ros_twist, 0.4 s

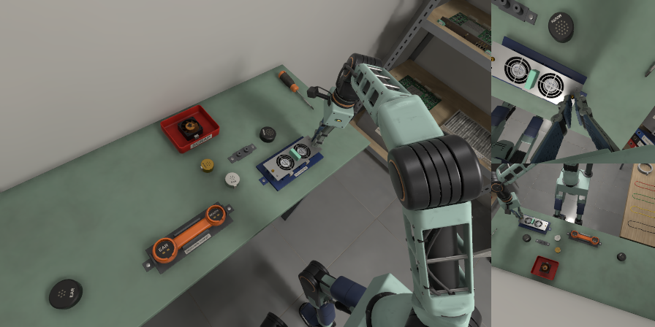R 486 -276 56, 0 1 -100, 57 -82 0, 9. Base. Camera 366 335 722, 27 -47 -84, -71 -68 15

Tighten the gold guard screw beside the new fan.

twist: {linear: {x: 0.000, y: 0.008, z: 0.000}, angular: {x: 0.00, y: 0.01, z: -2.21}}
gripper: {position: 0.000}
cmd_vel: {linear: {x: 0.000, y: 0.000}, angular: {z: 0.000}}
